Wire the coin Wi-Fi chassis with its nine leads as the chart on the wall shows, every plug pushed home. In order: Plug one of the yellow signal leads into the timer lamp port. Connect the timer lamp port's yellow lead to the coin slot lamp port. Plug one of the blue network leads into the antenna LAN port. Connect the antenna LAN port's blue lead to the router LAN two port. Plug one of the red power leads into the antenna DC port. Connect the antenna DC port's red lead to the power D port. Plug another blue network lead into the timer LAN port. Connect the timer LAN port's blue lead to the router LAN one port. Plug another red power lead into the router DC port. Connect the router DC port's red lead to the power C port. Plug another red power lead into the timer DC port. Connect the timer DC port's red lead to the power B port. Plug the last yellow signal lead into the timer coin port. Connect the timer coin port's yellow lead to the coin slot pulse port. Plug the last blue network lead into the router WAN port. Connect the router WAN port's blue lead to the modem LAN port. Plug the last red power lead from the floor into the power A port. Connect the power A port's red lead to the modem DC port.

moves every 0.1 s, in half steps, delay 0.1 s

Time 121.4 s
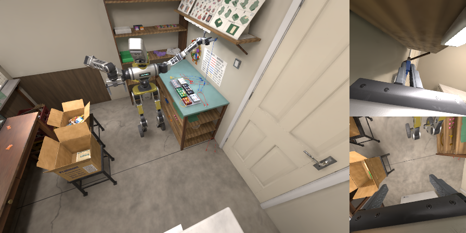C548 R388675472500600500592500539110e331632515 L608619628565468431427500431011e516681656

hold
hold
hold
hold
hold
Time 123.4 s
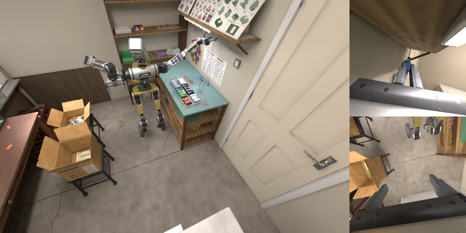C548 R388675472500600500592500539110e331632515 L608619628565468431427500431011e516681656

hold
hold
hold
hold
hold
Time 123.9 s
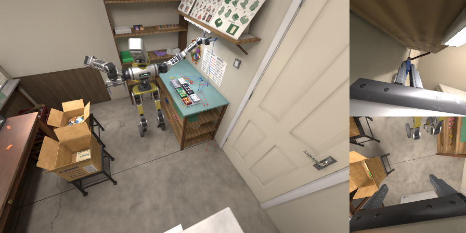C548 R388675472500600500592500539110e331632515 L608619628565468431427500431011e516681656

hold
hold
hold
hold
hold
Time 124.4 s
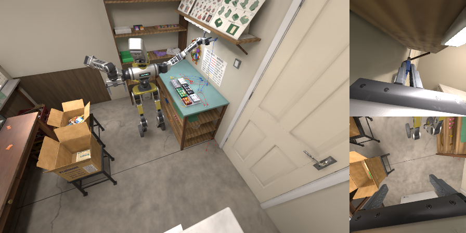C548 R388675472500600500592500539110e331632515 L608619628565468431427500431011e516681656

hold
hold
hold
hold
hold
